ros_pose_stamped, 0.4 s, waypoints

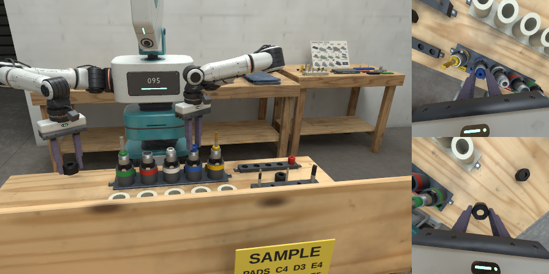R 432 -274 136, 0 0 -100, 53 -84 0, 50. L 332 137 145, 0 0 -100, 56 -83 0, 29. Base. Camera 1347 31 611, -91 14 -39, 14 99 1
right_pose: {position: {x: 0.4325, y: -0.2738, z: 0.1361}, orientation: {x: 0.960, y: 0.278, z: -0.001, w: 0.001}}
right_gripper: {position: 0.0495}
left_pose: {position: {x: 0.3315, y: 0.1369, z: 0.1454}, orientation: {x: -0.956, y: -0.294, z: 0.002, w: 0.001}}
left_gripper: {position: 0.0289}
base: {forward: 0.0000, left: 0.0000, turn_left: 0.000}

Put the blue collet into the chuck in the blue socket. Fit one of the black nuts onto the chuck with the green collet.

right_pose: {position: {x: 0.4324, y: -0.2740, z: 0.1366}, orientation: {x: 0.960, y: 0.278, z: 0.000, w: 0.001}}
right_gripper: {position: 0.0395}
left_pose: {position: {x: 0.3310, y: 0.1367, z: 0.1369}, orientation: {x: -0.956, y: -0.294, z: 0.001, w: 0.000}}
left_gripper: {position: 0.0004}
